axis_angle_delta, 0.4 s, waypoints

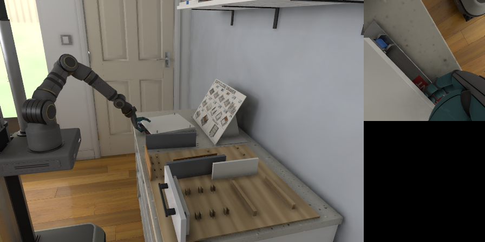R 531 263 50, 94 19 -29, -29 -6 -96, 36, tips 13 17 104, 18 65 105, 4 65 105. Base. Camera 402 -1110 627, 22 90 -37, 97 -23 2

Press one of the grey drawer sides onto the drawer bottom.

position: -4.7 -1.0 3.5; rotation: -0.96 0.08 -0.26 0.1; gripper: 3.3; thumb: 0.0 0.0 0.0; index: 0.0 -0.2 0.0; middle: 0.0 -0.2 0.0
base: 0.0 0.0 0.0
